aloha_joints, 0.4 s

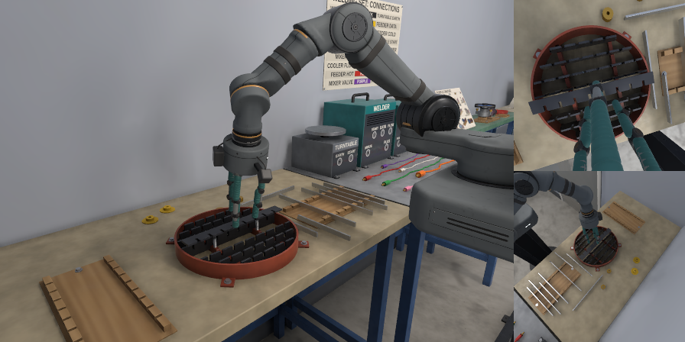R joints 5 -67 43 89 -34 56 29, 485 327 90, 23 -9 -97, 49 -85 19, 55. Torso joints 792. Base. Camera -124 810 440, 72 -63 -30, -66 -75 -1
[0.095, -1.166, 0.755, 1.546, -0.598, 0.975, 0.504, 0.43, 0.792, 0.000, 0.000, 0.000]

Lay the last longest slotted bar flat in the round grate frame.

[0.159, -1.434, 0.769, 1.673, -1.011, 0.954, 1.040, 0.19, 0.792, 0.000, 0.000, 0.000]
